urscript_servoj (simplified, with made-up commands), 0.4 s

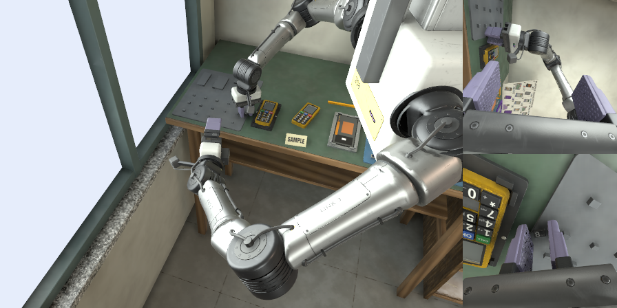R joints 17 68 -54 117 54 -72 121, 333 -370 881, 0 0 -100, 96 26 0, 23. L joints 67 25 -105 93 20 31 132, 445 -81 1045, -12 -99 0, 0 0 100, 94. Torso joints 467. Base. Camera 433 661 1787, -3 -67 -74, -100 4 1
right: servoj([0.3044, 1.1868, -0.9374, 2.0407, 0.9392, -1.2537, 2.1173])
right: rq_move(194)
left: servoj([1.1742, 0.4442, -1.8358, 1.6163, 0.3414, 0.5471, 2.3092])
left: rq_move(0)
set_torso([0.467])
set_base([0.000, 0.000, 0.0000])

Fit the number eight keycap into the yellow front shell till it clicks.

right: servoj([0.2978, 1.1896, -0.9374, 2.0419, 0.9306, -1.2408, 2.1199])
right: rq_move(229)
set_base([0.000, 0.000, -0.0001])
